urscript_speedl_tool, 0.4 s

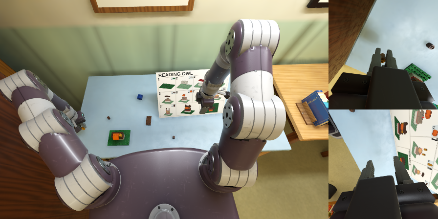R 196 710 402, 0 100 0, -1 0 100, 49. L -474 848 352, -1 100 1, 89 1 45, 15. Base. Camera 924, 0 88 48, 100 0 0

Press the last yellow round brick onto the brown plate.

speedl(in_tool([-0.001, 0.000, 0.000, 0.00, 0.00, 0.00]), a=5) # right
rq_move(122) # right
speedl(in_tool([-0.178, 0.168, -0.080, 0.00, 0.01, -1.54]), a=5) # left
rq_move(255) # left
set_base([0.000, 0.000, 0.000])
